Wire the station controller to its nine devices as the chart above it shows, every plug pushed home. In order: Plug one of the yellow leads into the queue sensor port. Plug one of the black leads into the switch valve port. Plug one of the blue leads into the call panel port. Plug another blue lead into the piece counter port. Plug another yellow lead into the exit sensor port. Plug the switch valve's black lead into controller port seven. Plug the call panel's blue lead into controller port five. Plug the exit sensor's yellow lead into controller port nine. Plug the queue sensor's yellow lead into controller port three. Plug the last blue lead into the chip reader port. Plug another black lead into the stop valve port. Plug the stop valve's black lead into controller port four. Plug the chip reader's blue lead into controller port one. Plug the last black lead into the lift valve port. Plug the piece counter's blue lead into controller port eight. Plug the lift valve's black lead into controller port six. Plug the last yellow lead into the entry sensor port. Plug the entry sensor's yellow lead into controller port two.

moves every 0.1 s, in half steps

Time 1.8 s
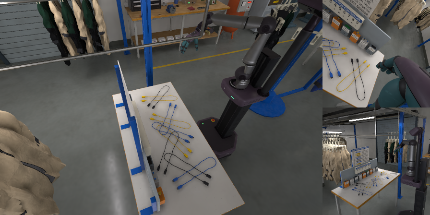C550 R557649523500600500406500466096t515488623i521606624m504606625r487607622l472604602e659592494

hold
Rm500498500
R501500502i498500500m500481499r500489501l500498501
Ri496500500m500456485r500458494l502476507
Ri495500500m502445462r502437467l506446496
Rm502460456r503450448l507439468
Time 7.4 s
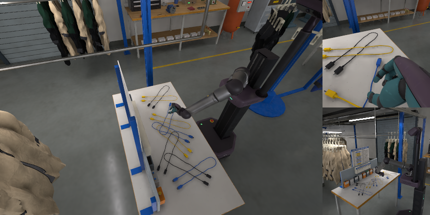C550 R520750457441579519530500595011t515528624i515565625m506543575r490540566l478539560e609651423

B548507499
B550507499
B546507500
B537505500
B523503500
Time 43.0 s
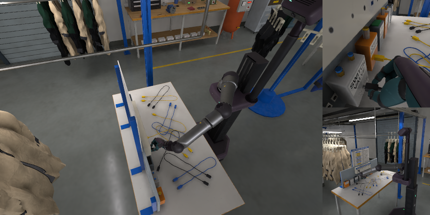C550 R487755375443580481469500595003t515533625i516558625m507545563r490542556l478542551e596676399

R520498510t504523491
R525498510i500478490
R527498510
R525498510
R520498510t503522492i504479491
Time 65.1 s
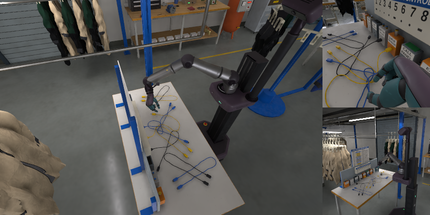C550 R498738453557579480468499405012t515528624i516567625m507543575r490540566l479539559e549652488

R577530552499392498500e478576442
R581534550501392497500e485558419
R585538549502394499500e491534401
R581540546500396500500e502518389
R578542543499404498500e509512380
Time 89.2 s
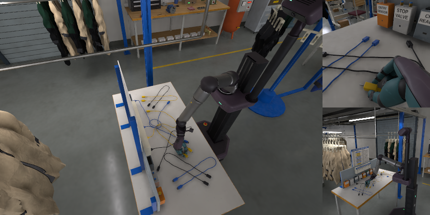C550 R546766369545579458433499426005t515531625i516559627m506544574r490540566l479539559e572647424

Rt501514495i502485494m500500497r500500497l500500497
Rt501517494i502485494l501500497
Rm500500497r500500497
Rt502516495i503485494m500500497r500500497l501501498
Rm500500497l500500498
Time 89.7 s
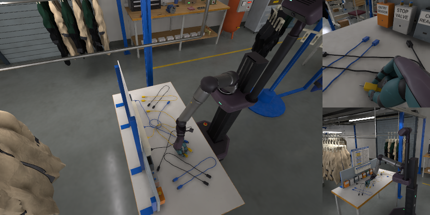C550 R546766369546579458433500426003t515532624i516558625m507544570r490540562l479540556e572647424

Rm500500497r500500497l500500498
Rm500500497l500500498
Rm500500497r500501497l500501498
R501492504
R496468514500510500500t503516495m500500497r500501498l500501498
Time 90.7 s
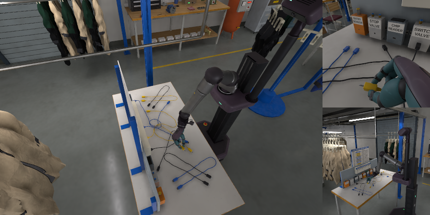C550 R539753381530579446413500451004t515532624i517557625m507545563r490542556l478542551e578633429

R415464646499594498500r499502499
R411474645500592500500
R409484646500592500500
R405490643500592500500e511502488
R402498640500590500500e507514477
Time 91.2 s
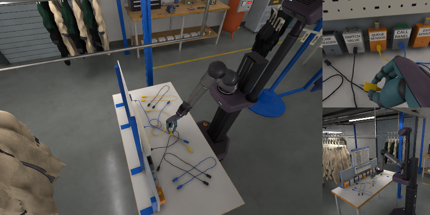C550 R520748408493578438401500511004t515532624i517557625m507545563r490543556l478542551e581627432

R396502635500590500500e505528466
R393508630501590502500
R387510626501590502500
R382516617501590502500
R377520608500590500500
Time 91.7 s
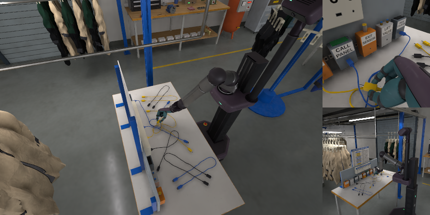C550 R497749435459579454425500566004t515532624i517557625m507545563r490543556l478542551e581635424

R376522587500584500500
R377522561498574501500
R391520527499554503500
R411516501499536503500
R444512490
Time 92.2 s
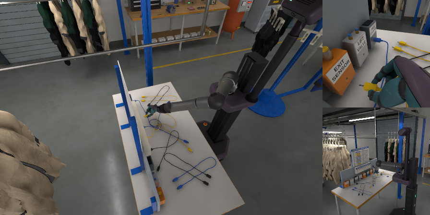C550 R475753449443578476461501592004t515532624i517557625m507545563r490543556l478542551e584668406

Rt503517495i501486495
hold
hold
hold
hold
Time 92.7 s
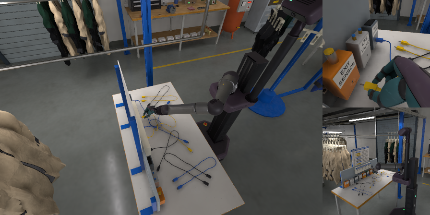C550 R470755447441578479466500594004t516533624i516559626m507545563r490543556l478542551e585676405

Rt502515495i503484494
R497500503
R492500501501500502500
R487500500499498503500
R484500497
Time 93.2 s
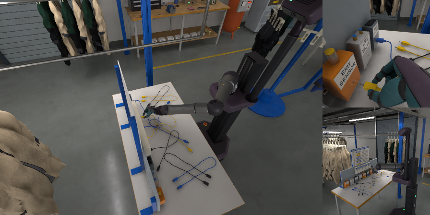C550 R468755447441578479466500594004t517533624i516558626m507545563r490543556l478542551e585677405

R482500498499498503500
R484500497
R485500499
R487500498
R489498499
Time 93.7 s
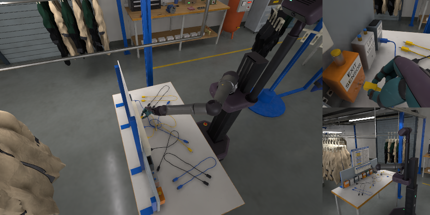C550 R465755446440577478466500594004t517533624i516558626m507545563r490543556l478542551e583679406

R489498498
hold
hold
R498498501
hold
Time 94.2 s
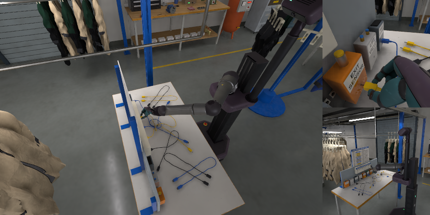C550 R464755446440577478466500594004t516533624i516558626m507545563r490543556l478542551e582680407

hold
R496498499t502519493i503479491r500500501
R492500496t503532485i506467482m500500501r500499501l501499501
R489500493t506541477i510459474
R487500492
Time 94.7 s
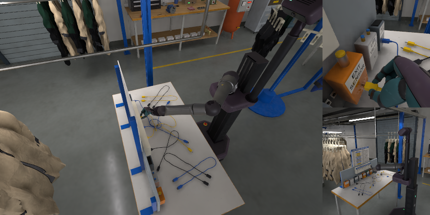C550 R463755445440577478466500594002t515535623i516558626m507545563r490542557l478541551e582681407

Rt507541477i510458473r500501499
Rt506539478i510457472m500500499
Rl500501499
hold
hold
R491498493
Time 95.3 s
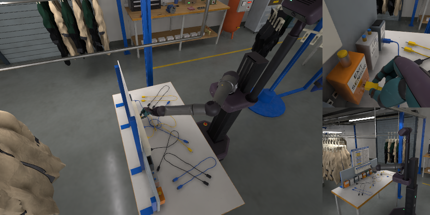C550 R462755445441578479466500594001t514536623i516560626m507545563r490543556l478542551e582682407

R487498487
R484498484
R481498483
R481500483t509536480i511454471
hold
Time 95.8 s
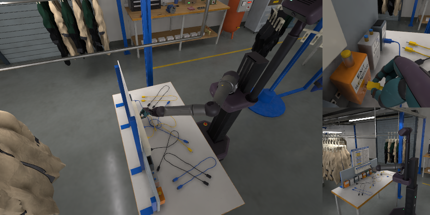C550 R461755444441578479467500594000t511538622i515562626m507545563r490543556l478542551e582683407

hold
hold
hold
R497500499
R499500504
R501498508
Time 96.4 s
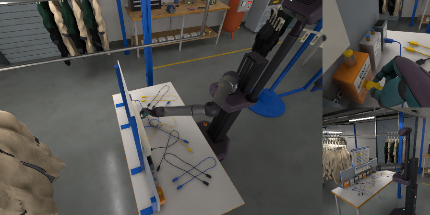C550 R460755444440578479466500594001t513538622i515562626m507545563r490543556l478542551e581684407

R504498511
hold
hold
hold
hold
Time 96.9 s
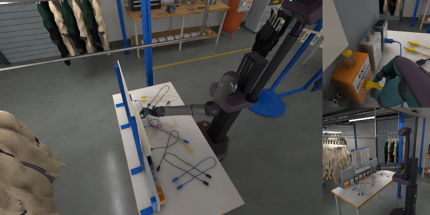C550 R461755444440577478465500594001t514537622i515561626m507545563r490543556l478542551e581682407

R500498506t505519492i505473489
R498498507t499500500i500499500
Rt500498500i500503500
R502494506t500498500i499505500
R518472509500496500500t501496500i499507500m500500502r500499502l500499501
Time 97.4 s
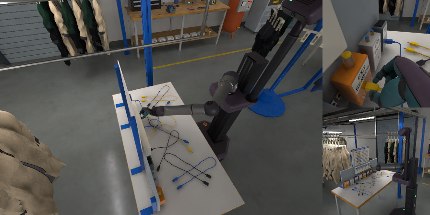C550 R461755445440577478465500594007t513532623i515564626m507545563r490543556l478542551e581682408

R536446511500490500500t502495500i500504499m500497504r500496504l501497503
R556422502500478500500t502495501i500501499m500500505r500499505l500499504
R568410489499466498500t501497501m500498505r500499503l500499503
R577414459499456498500t500499501m499500507r500501504l501499506
R581426423501448497500e507294595
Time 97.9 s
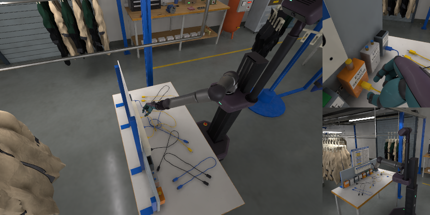C550 R472740442446578468449500586013t515527624i515567625m506543571r490541562l479539557e582652412

R579448386502446499500i500499500r500501503e517346579
R574468364502448499500m500501502r500500502e526400550
R567488352500454500500
R563504347500460500500r500499501
R562514348500464500500r500499501
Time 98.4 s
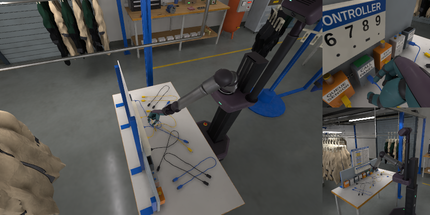C550 R485736417458578454426500567013t515527624i515566625m506544574r490541565l479539559e588632421

R559520346500468500500
R555526348500470500500
R553530346500472500500
R551534347500474500500
R549536348499474498500
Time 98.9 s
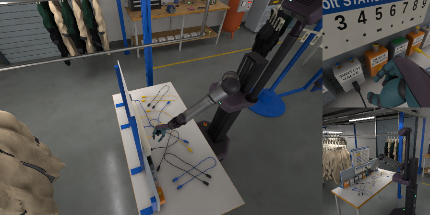C550 R496742383469579446413499549013t515527624i515566625m506544574r490540566l479539559e596638411

R545540353499476498500
R540542364500476500500
R530542386500480500500
R520538411500484500500
R511530441
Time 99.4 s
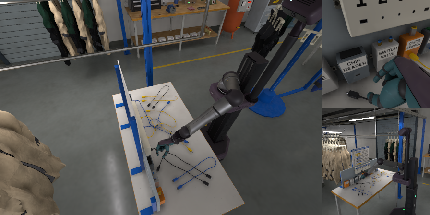C550 R503750359478579443407500536013t515527624i515566625m506544574r490540566l479539559e603651401

R506518468
hold
hold
hold
R500498500t500499500i500501500
R494506487t500497500i500503500
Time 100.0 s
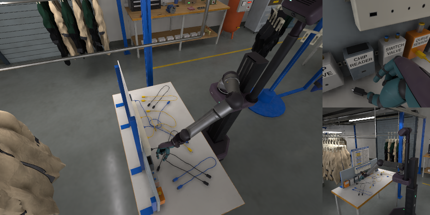C550 R503752356478579443406500535013t515527624i515566625m506544574r490540566l479539559e604655400

R488514472
R484520459
R484524453
R486520458498502501500
R491518467
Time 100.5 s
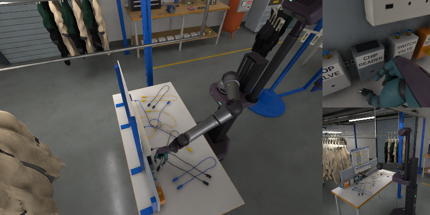C550 R500756349478579443407500536017t515524624i515569625m506544574r490540566l479539559e607668396

R495524480
R499534490
R499540498
R500540500
R501532504
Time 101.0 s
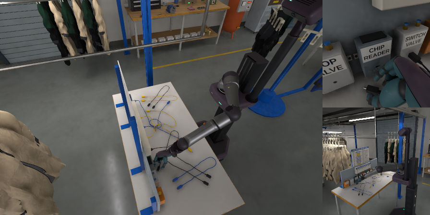C550 R499762346478579442407500536017t515524624i515569625m506544574r490540566l479539559e608678395

R501524504
hold
hold
hold
hold
Rt500506500i500496500
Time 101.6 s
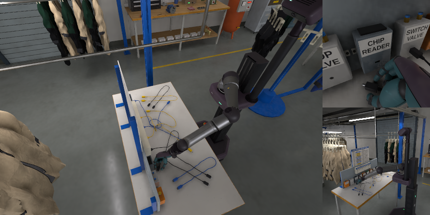C550 R499766346478578442407500536017t515524624i515569625m506544574r490540566l479539559e608681395

hold
Rt500506500i500495500
Rt500505500i500495500
Rt500504500i500495500
Rt499505500i500495500
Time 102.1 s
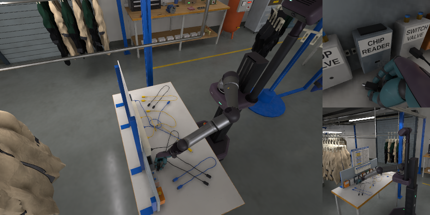C550 R499766346478579442407500536007t516532625i515563625m506544574r490540566l479539559e608681395

Rt499505500i500495500
Rt500504499i501496499
Rt501509497i502491497m500500498r500500498l500501498
Rt501515494i502485494m500500497r500500497l500500497
Rt500511496i501490496m500500497r500500497
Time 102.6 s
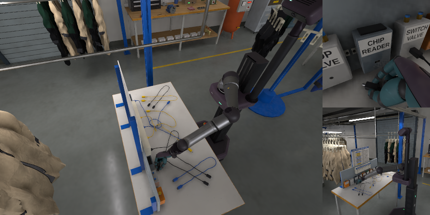C550 R499766346478579442407500536003t516534624i516560625m506544572r490540563l479539557e608681395

Rt500506498i501495498m500500497r500500497l501500497
Rm500500497r500500497
Rm500500497l501501498
Ri501494498m500500497r500500497l500501498
hold
R503492503m500500497r500501498
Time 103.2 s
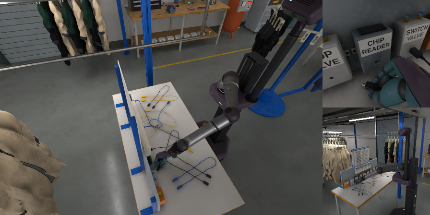C550 R499766346478579442407500536003t515534624i516561625m506544567r490540559l479540553e608681395

R510468511500502500500t501506498l500501499
R517440526500506500500
R524410551500516500500r499501499
R525392578500524500500
R521386603498532501500t501508498i501492498m500500499r500501499
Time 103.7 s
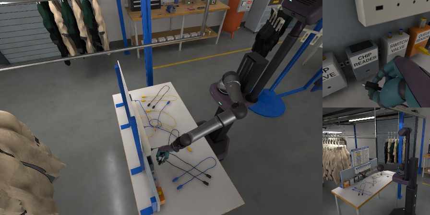C550 R502752354473579444410500544004t516534624i516560625m506544565r490542557l478541552e614670394

R512388621498536501500t501510497i501491497r500501499l500500499
R506396633498540501500t501511497i501489497m500501498
R498404640498542501500t501513496i501488496r500501499
R491410645498542501500t501514496i502486496l500501499
R483416648499544503500t501515495i502486495
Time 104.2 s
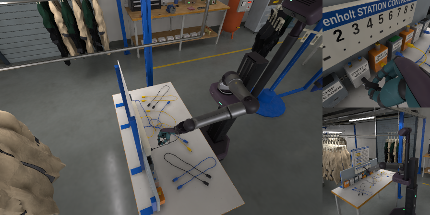C550 R502735377460578451423500564003t516534624i516560625m507545563r490543556l478541551e625658394

R476422650501546502500
R469428648501546502500
R455434647500548500500
R441440643498548501500
R427454625499548503500t501512496i502488496
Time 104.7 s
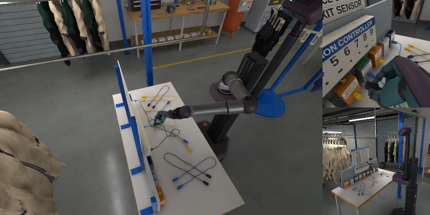C550 R495721406447577466446500584003t516534624i516560625m507545563r490543556l478542551e624658394

R416466601499544503500t501507498i501493498
R418484562501532502500t501506498i501494498
R426494532501520502500m500500501l501499501
R451502513500512500500i501494498r500500501
hold
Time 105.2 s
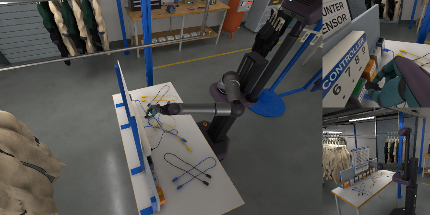C550 R480717419440577478465500594004t516534624i516560625m507545563r490543556l478541551e610667395

R491500503500502500500
hold
hold
hold
hold
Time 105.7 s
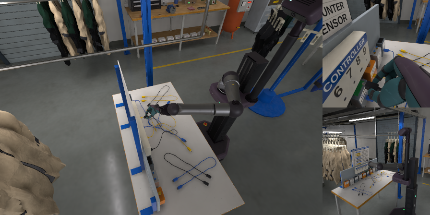C550 R478718419440577478466500594004t516534624i516560625m507545564r490543557l479541552e608668395

hold
hold
hold
hold
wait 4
R494498500502498493500
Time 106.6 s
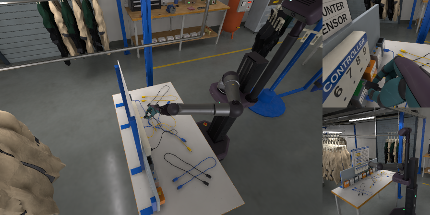C550 R478718419440577478466500594004t516534624i516560625m507545564r490543557l479541552e608668395

R487496498504498488500
R480496496507498483500t500506498m500499501
R479496495506498481500
R482496496504498486500
R484496495501498491500
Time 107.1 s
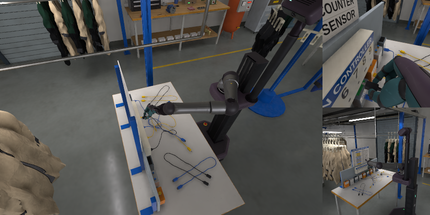C550 R475718418448583480465500594004t516533624i516560625m507544564r490543557l479541552e602666398

R486496496
R487496498
R489498499
R491498499
hold
